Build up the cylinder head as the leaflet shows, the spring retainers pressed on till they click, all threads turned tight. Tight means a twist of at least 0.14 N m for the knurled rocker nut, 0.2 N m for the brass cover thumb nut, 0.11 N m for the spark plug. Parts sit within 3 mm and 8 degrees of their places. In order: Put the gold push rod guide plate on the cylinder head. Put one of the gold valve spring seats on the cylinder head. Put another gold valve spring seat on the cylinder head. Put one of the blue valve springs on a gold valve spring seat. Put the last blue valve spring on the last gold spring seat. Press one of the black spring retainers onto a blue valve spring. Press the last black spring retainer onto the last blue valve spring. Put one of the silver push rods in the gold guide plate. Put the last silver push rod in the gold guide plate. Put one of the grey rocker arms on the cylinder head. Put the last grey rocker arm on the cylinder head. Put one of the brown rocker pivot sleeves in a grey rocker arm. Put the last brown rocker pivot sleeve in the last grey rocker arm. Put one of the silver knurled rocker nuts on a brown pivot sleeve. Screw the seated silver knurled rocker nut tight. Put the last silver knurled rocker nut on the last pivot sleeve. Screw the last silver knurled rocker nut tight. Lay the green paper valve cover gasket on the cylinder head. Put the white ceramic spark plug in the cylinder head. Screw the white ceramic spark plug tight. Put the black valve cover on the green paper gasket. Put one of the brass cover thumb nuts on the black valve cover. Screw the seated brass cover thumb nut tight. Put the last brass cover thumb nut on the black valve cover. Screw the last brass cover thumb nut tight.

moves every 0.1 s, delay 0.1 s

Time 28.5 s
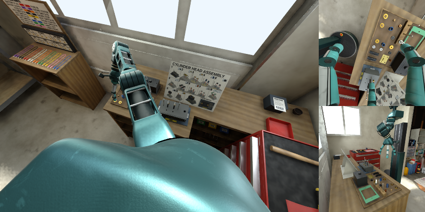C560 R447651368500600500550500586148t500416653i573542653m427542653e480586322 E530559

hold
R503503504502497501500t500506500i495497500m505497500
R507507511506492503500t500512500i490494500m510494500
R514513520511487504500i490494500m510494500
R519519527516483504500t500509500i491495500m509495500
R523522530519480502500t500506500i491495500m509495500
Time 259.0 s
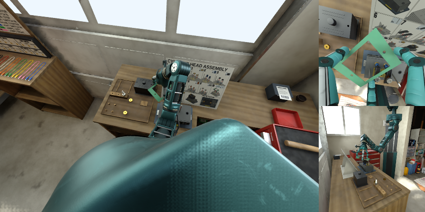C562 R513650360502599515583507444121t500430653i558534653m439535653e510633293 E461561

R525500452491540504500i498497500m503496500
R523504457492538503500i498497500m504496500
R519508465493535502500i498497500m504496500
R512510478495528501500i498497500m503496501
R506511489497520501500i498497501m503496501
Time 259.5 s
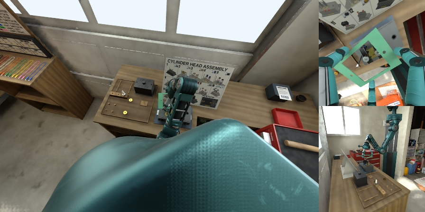C562 R524651338500600502529502404121t500430653i558534653m440535652e510640279 E461561

R502508496499511500500i498497501m503496501
Ri498497501m504496501
Ri498497500m504496501
Ri498497500m504496501
Ri498497500m503496501
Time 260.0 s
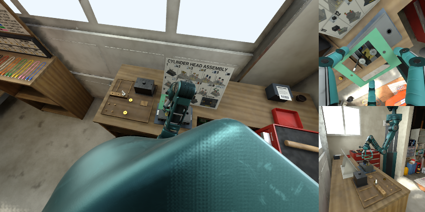C562 R525654336500600500515500401121t500430653i558534653m439535652e509642275 E461561

Ri498497500m503496501
Ri498497501m503496501
Ri498497501m504496501
Ri498497501m504496501
R501504501499499500500i498497500m504496501
R503509502500497500500i498497500m503496501
R503512501500497500500i498497500m503496501
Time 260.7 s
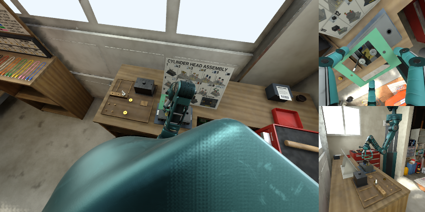C562 R525655337500600500516500401121t500430653i558534653m439535653e509642275 E461561

R502514500i498497500m503496500
R500517500i498497500m504496500
R500520500i498497500m503496500
R499523500i498497501m503496501
R500525500i498497501m503496501
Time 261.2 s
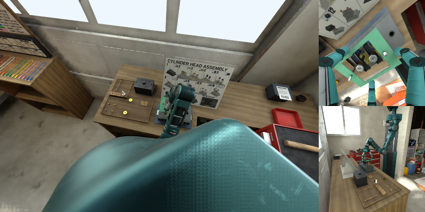C562 R526662337500600500519500402121t500430653i558534652m440535652e507644271 E461561

R500526500i498497501m503496501
R500526499i498497500m504496501
R500522499i498497500m504495501
R500516499i498497500m504495501
R500508500t500504500i499497500m503496501
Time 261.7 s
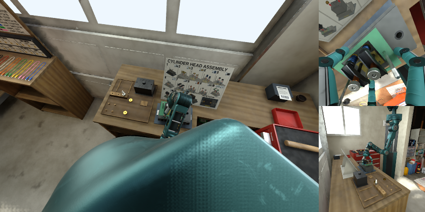C562 R526676337500600500519500402121t500430653i558534653m440535653e505646265 E461561

R500503500i499497501m503496501
Ri498497501m503496501
Ri498497501m503496501
Ri498497501m503496501
Ri498497500m503496501
Ri498497500m503495501
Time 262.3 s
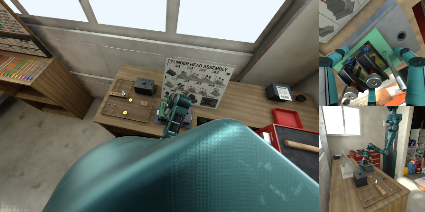C562 R526678337500600500519500402121t500430653i558534653m439535653e504646264 E461561

Ri498497500m503495501
Ri499498500m503496500
Rt500501500i500499500m501499500
Rt500499500i501500500m499500500
Rt500499500m499501500
Rt500498500i502501500m498501500
Rt500498500i502501500m498501500
Rt500496500i504502500m497502500
Ri504502500m498501500
Rt500498500i504502500
hold
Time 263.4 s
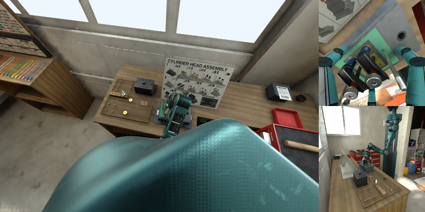C562 R526678337500600500519500402131t500425652i563536653m436537653e504646264 E461561

R499499500
R499488500
R500475500
R500464500
R500460500
R500463501
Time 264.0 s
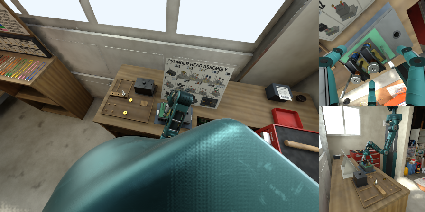C562 R526669337500600500519500402133t500425652i564537653m436537653e506645268 E461561

R500471501
R500483500
R500493499
hold
R500500500
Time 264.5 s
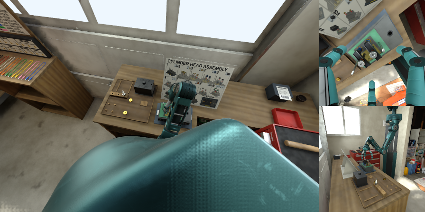C562 R526656337500600500519500402133t500425652i564537653m436537653e509643274 E461561

R499500501500499500500t500505500i499499500m502499500
R492496503500496500500t500510500i494497500m506496500
R481490506500493500500t500513500i491495500m510494500
R467485510500490500500i491495500m510494500
R455483513500489500500t500506500i491495500m510494500
